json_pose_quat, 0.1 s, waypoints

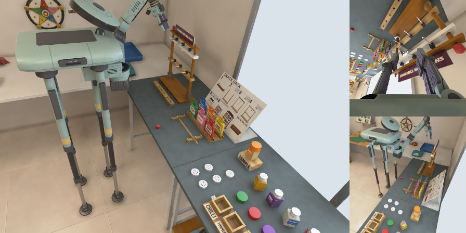R 616 220 1275, 37 -31 -87, 73 68 6, 44. Base. Camera -60 -1222 1772, 39 68 -62, 90 -44 9
{"arm": {"position": [0.616, 0.220, 1.275], "rotation": [0.241, 0.393, 0.885, -0.071], "gripper": 0.044}, "base": [0.000, 0.000, 0.000]}

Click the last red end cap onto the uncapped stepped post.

{"arm": {"position": [0.603, 0.177, 1.245], "rotation": [0.215, 0.524, 0.824, -0.033]}}
